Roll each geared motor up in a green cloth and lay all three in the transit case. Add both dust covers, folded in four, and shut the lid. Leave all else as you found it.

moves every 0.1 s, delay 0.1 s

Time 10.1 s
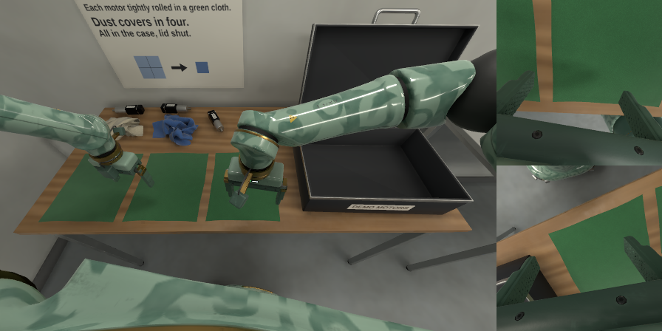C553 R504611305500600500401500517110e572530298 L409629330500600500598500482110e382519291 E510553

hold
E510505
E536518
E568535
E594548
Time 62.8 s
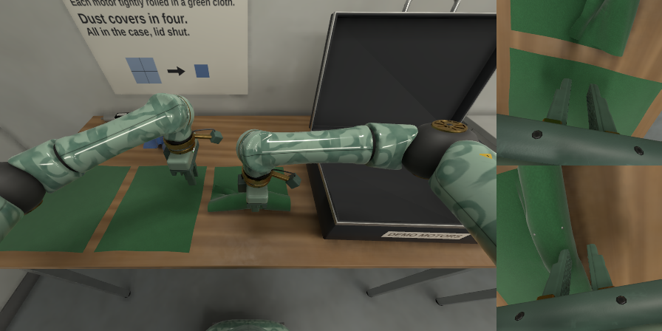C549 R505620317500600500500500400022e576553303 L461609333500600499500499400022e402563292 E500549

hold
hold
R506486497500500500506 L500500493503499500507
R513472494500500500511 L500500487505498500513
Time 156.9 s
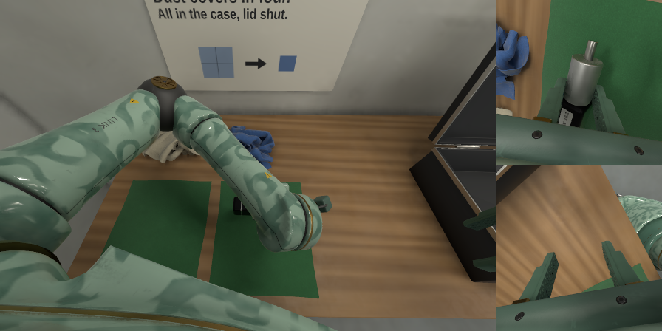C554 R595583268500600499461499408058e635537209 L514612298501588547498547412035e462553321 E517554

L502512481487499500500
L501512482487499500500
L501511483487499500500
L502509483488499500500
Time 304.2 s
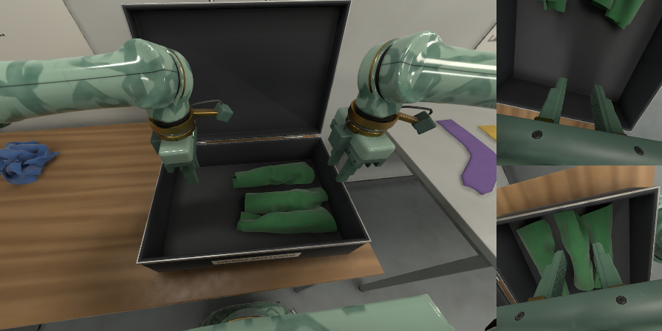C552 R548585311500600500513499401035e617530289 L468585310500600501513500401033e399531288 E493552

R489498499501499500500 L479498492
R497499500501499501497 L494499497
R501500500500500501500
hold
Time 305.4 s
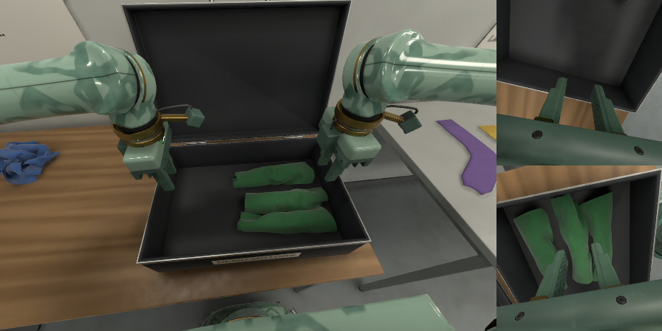C552 R543584311500600500513500401032e614530293 L458584307500600500513500401033e390531282 E493552

B501514500
B501520500
B501525501
B501530501
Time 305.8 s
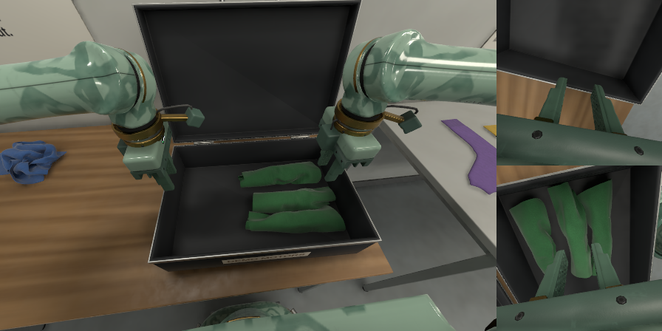C552 R543584311500600500513500401032e615530292 L458584307499600500513500401033e392531282 E493552

B502535500
B502540500
B502544501
B502548501
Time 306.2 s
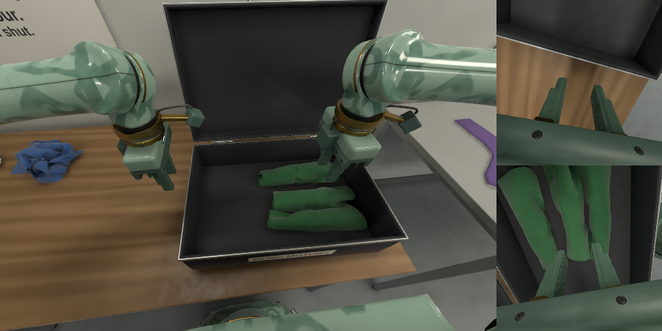C552 R543584311500600500513500401032e616530292 L458584307499600500513500401033e393531282 E493552

B503552500
B503556500
B503559501
B503562501
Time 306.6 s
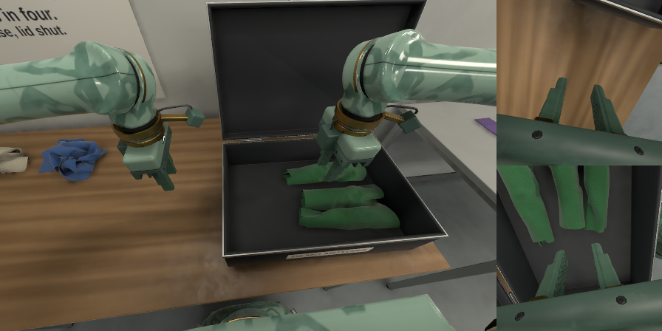C552 R543584311500600500513500401032e617530293 L458584307500600500513500401033e394531282 E493552

B503565501
B503566501
B503568501
B503568501
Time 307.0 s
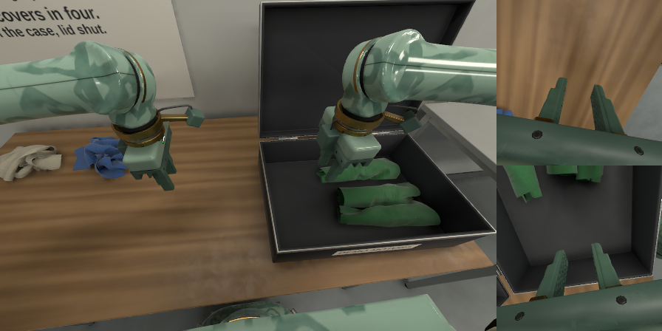C552 R543584311500600500513500401032e617530293 L458584307500600500513500401033e394531282 E493552

B503569501
B503570501
B503569501
B503568501
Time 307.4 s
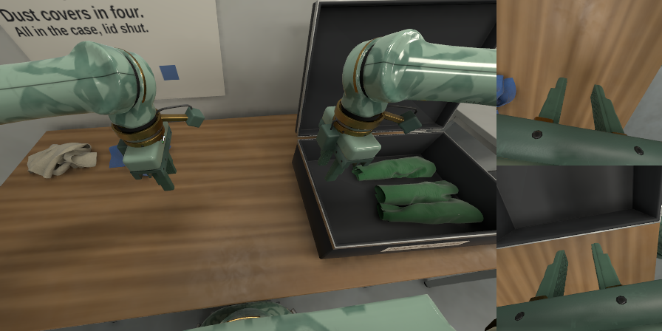C552 R543584311500600500513500401032e617530293 L458584307500600500513500401033e394531282 E493552

B503567501
B503566501
B503564501
B503562501
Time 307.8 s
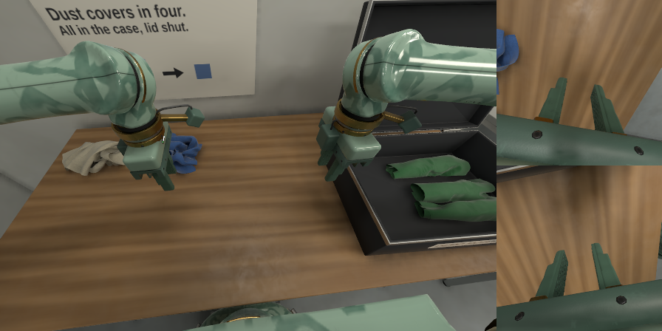C552 R543584311500600500513500401032e617530293 L458584307500600500513500401033e394531282 E493552

B503559500
B503555500
B502553501
B502548501
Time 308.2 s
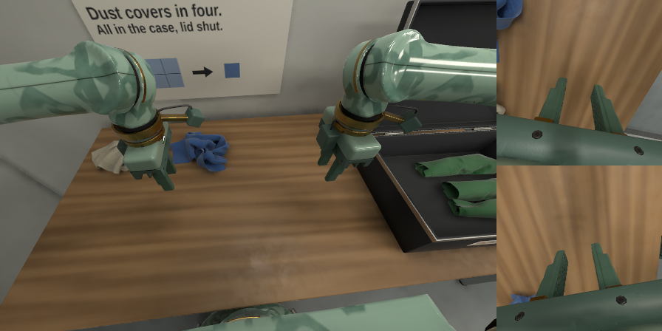C552 R543584311500600500513500401032e616530293 L458584307500600500513500401033e393531282 E493552

B502543501
B502539501
B502534500
B501529500
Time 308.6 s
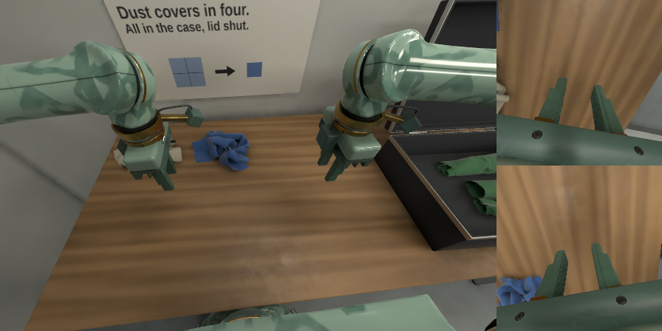C552 R543584311500600500513500401032e615530293 L458584307500600500513500401033e392531282 E493552

B501524500
B501519500
B501514500
B500508500
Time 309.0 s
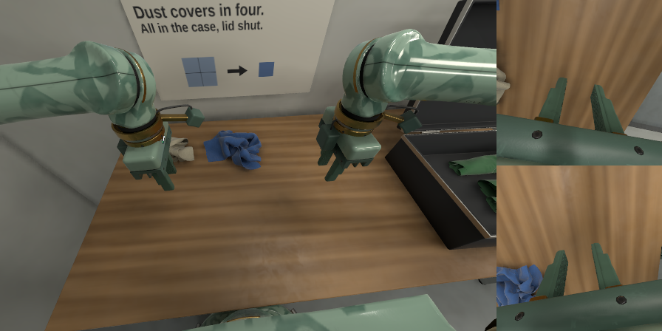C552 R543584311500600500513500401032e614529293 L458584307500600500513500401033e391531282 E493552

hold
hold
hold
hold
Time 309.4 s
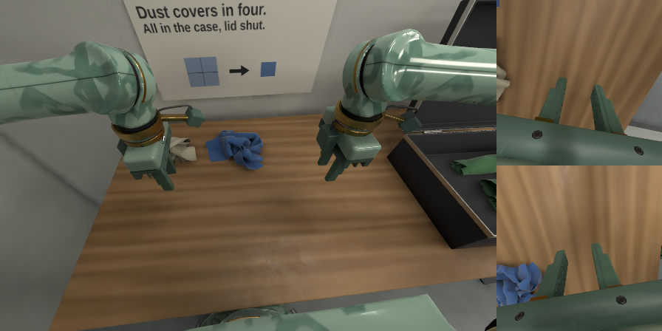C552 R543584311500600500513500401032e613530293 L458584307500600500513500401033e390531282 E493552

hold
hold
hold
E505489
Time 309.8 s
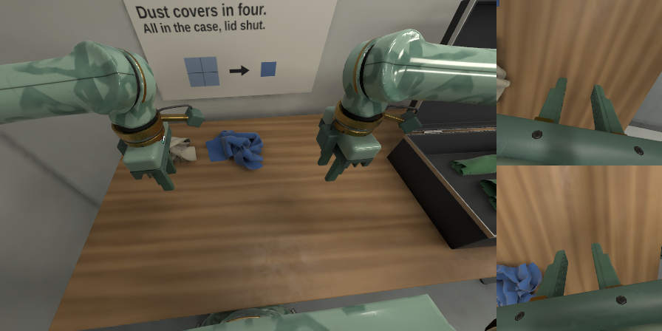C552 R543584311500600500513500401032e613530293 L458584307500600500513500401033e390531282 E493552

E515468
E525447
E528442
E521457
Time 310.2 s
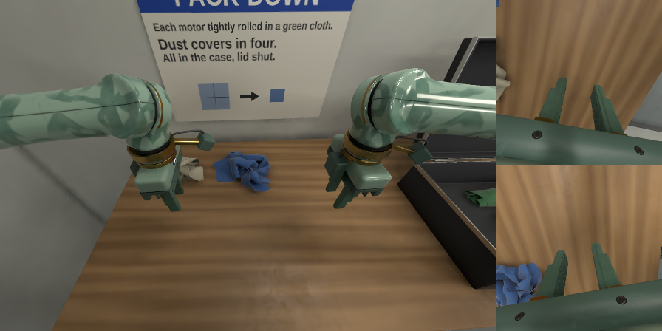C544 R548587306500600500507500400032e617532283 L463587308500600500507500400033e394534287 E497544

hold
hold
hold
hold
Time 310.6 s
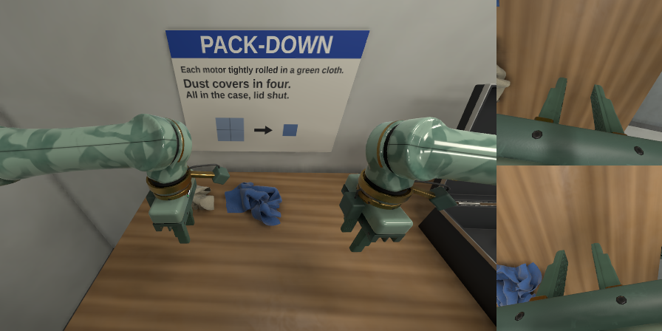C537 R553590302500600500501500400032e620535276 L468590309500600500501500400033e397536292 E500537

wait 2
R493505512500497500500 L505506513
R485511524500493500497 L509511527500500500497
R482515530500492500500 L511515533
R482514530501492500500 L511514533
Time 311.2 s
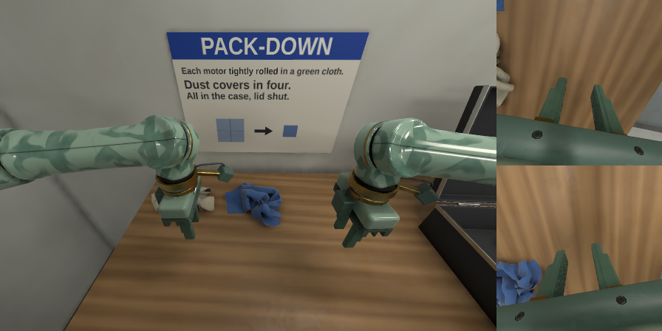C537 R550592307500600499506499400029e617536280 L470592314499600499501499400030e401538294 E500537

R482513529501492500500 L512513532
R482513529501492500500 L512513532
R482514529501492501500 L511514533
R482514530501492501497 L511515533501500500497
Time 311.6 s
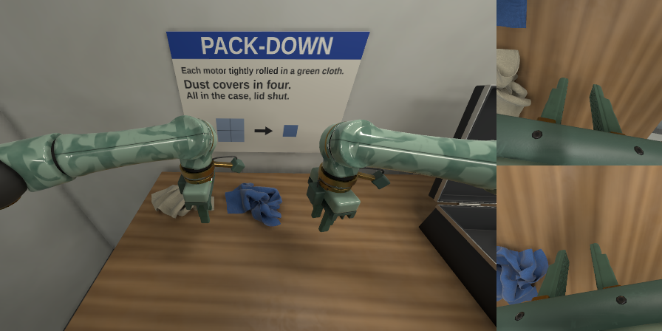C537 R542598320501600499518499402029e607541288 L475598328499600499501499400030e409543298 E500537

R482513530501492500500 L511514532
R482514528501493500500 L511514531
R484520524501496500500 L510519529
R487526521 L509524526
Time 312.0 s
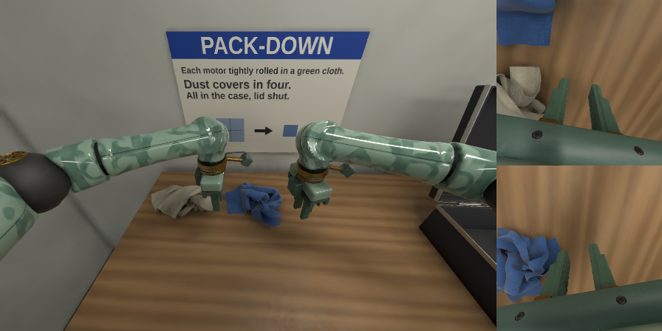C537 R535604333500600499529499404026e596546295 L479604342499600499501499400027e420548302 E500537

R488528519 L508527524
R487528518 L508527524
R487528518 L508526525
R488527517 L508525523
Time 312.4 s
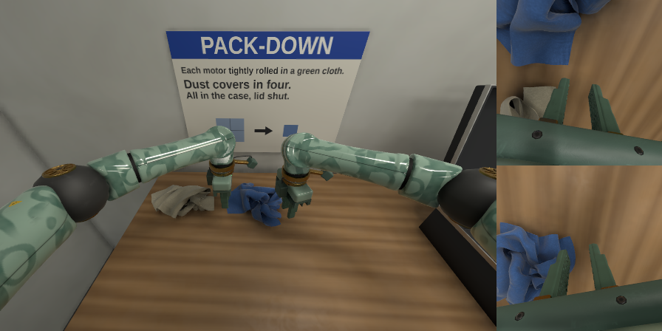C537 R529616341500600499530499405026e587554298 L483615353499600498501498400027e432556303 E500537

R493516510 L505516514
R497505503
hold
hold
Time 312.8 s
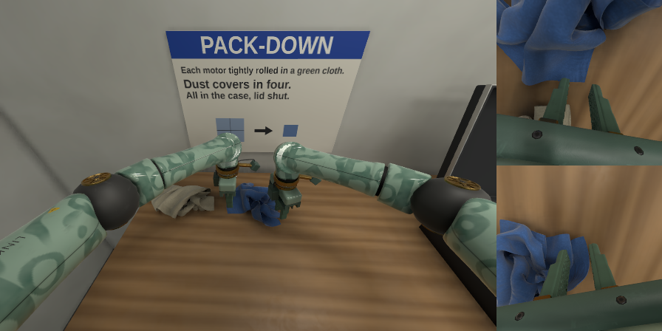C537 R526623346500600500530499405026e581559299 L485622359500600499501499400027e442559303 E500537

hold
hold
R500500500
hold
hold
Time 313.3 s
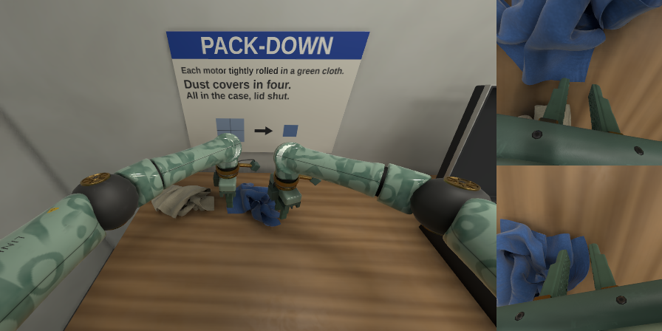C537 R526623346500600500530500405026e581559299 L485622359500600499501499400027e441559303 E500537

hold
R499500499500506500500 L500500499501494500500
R499500499500513500500 L500500499501487500500
R499500499500516500500 L500501499500484500500
R499501499500517500500 L500501499500484500500
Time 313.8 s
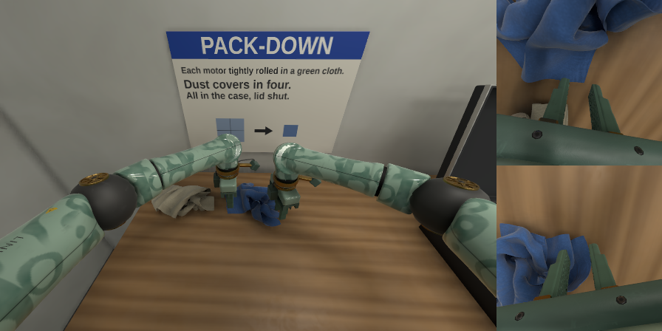C537 R526624346500600500521500402026e581559299 L485622359500600500510500401027e441559303 E500537

R499501499500517500500 L500501499500484500500
R499500499500517500500 L500500499500483500500
R499500499500516500500 L500500499500483500500
R499501499500516500500 L500500499500484500500
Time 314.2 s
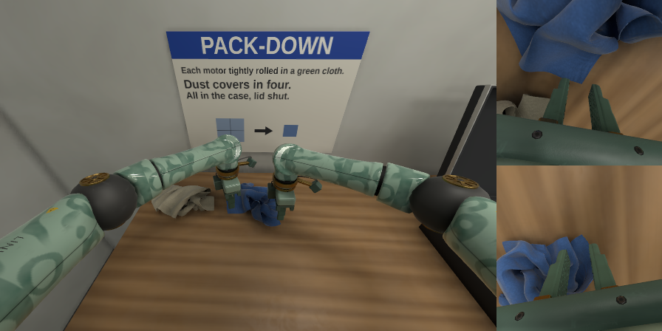C537 R525624346500600500496500400026e580558300 L486623359500600500534500406027e441559303 E500537

R499501499500517500500 L500501499500484500500
R499500499500517500500 L500501499500484500500
R499500499500516500500 L501501499500484500500
R499501499500516501500 L501500499501484500500
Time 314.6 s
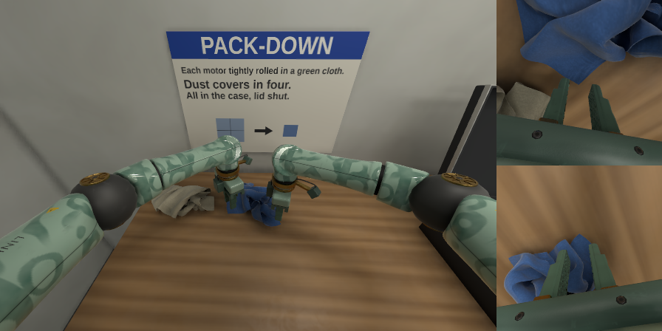C537 R525625346500600500471500404026e580557300 L486624359500600500556500417027e441559303 E500537

R499501499500516501500 L500500499501484500500
R499501499500517500500 L499500499500484500500
R498500499500517500500 L500501499500484500500
R499500499500516500500 L501501499500485500500
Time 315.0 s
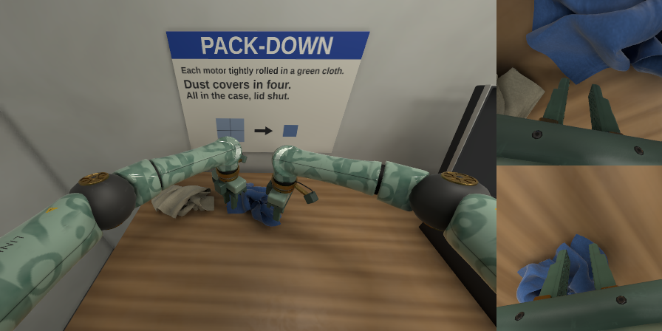C537 R525625346500600500449500414026e580557300 L486624359500600500574500433027e440559303 E500537

R499501498500516500500 L501500499500485500500
R499501498500516500500 L501500499500484500500
R499500499500516500500 L500501499500484500500
R499500499500516500500 L500501499500484500500
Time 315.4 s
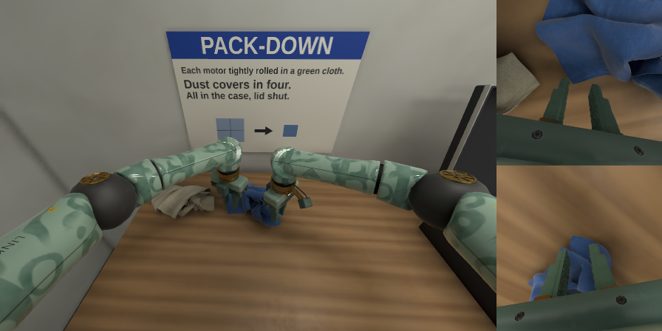C537 R524626345500600500430500429026e579556300 L486624358500600500588500452027e441559303 E500537

R499501499500517500500 L500500499500484500500
R499501499500517500500 L500500499500484500500e501495501
R499500499500516500500 L500501499500484500500
R499500499500515500500 L500500500501484500500
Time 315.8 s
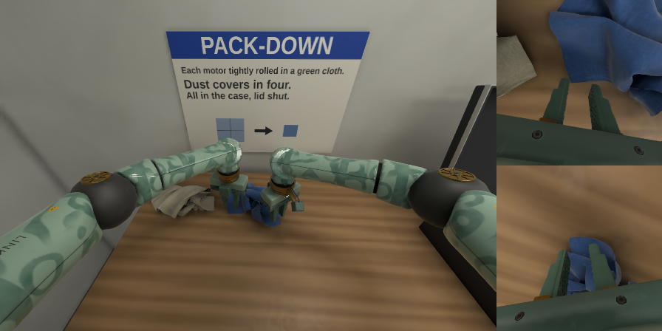C537 R524626345500600500414500449026e579555301 L486625358500600500597500475027e441558303 E500537

R499501499500509500500 L500501499500484500500
R500500499500503500500 L500501499500485500500
L501500499500491500500
hold
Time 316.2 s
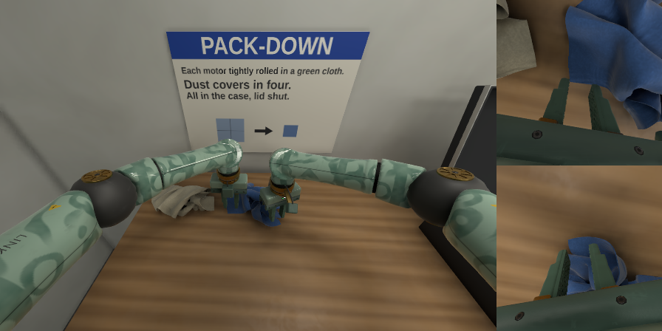C537 R523627345500600500408500462026e578555301 L486626358500600500600500498027e441558303 E500537

R500499500
hold
R499500500 L500501500
R499506499 L500506500
R498512499 L501512501
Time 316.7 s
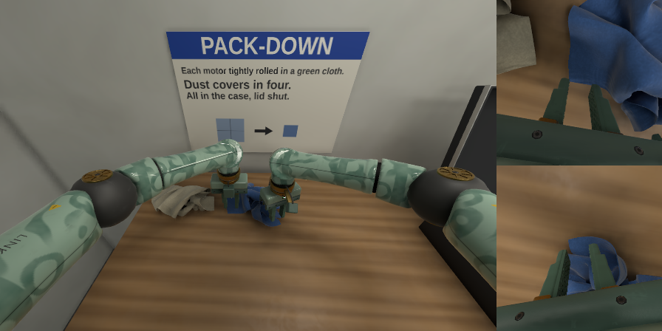C537 R523627345500600500408500462026e578555301 L486626358500600500600500500027e441558303 E500537

R497516499 L501514502
R497514499501501500500 L501513502
R499508499 L501508501
hold
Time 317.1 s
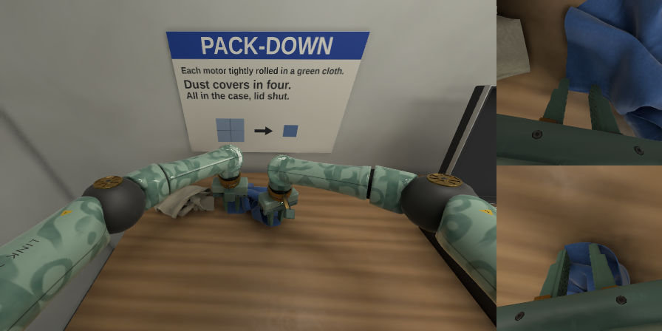C537 R522633345500600500408500462026e577559300 L486632359500600500600500500027e445561302 E500537

hold
hold
R500500500
R500501500 L499501499
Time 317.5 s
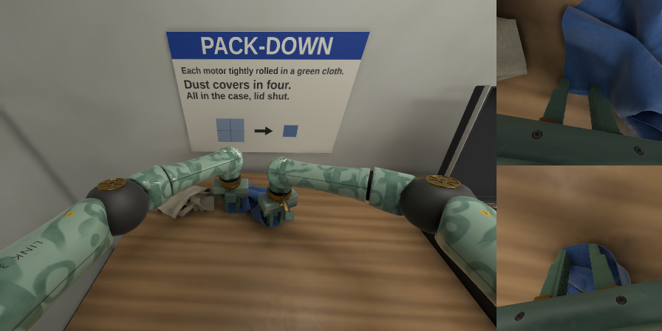C537 R522633345500600500407500462026e577559300 L487632359500600500600500500027e445562302 E500537

R500502499 L500502499
R500502499 L500502499
R500502499 L500502500
R500502500 L500502500
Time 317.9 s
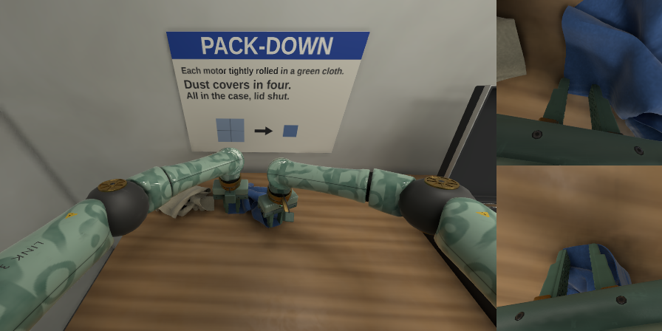C537 R522635345500600501407500462026e576560300 L487633359500600500600500500027e445562302 E500537

R500502500500500500497 L500503499500499500496
R499502500500500500497
R499502499500500500496 L500503500500500500497
R499503499 L501502500
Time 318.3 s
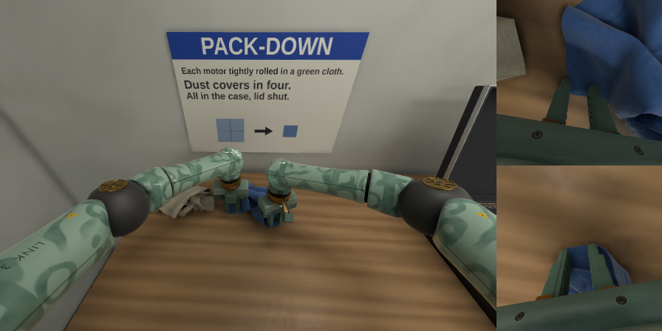C537 R522635345500600501407500462020e576560301 L487633360500600500600500501020e446562302 E500537

R499503499500500500497 L501503499500500500496
R498502499 L502503499
R498502499499500500496 L502502499500500500496
hold
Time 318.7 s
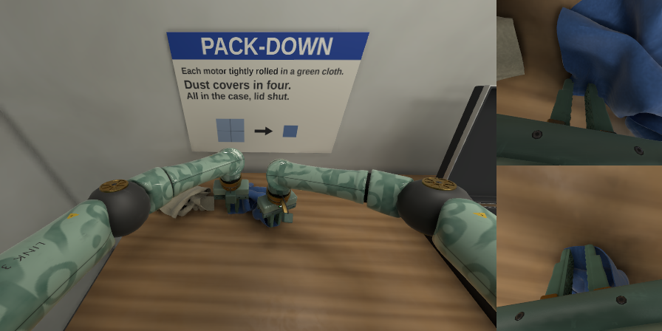C537 R522635345500600501407500462013e576560301 L488633360500600501600500501013e446562302 E500537

R498502498500500500497 L501503500500500500497
L502503500
R498502499500500500496 L502502499499500500496
R498503499 L502502499
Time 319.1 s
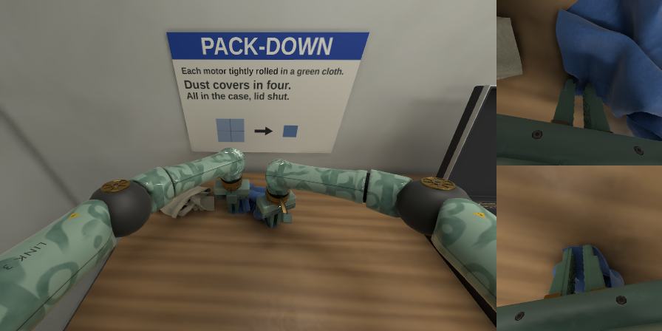C537 R521635345500600501407500462010e576560301 L488633360500600501600500501011e447562302 E500537

R498502499499500500497 L502503499
L502503499
R498502499 L502502499500500500497
L502502499500500500497
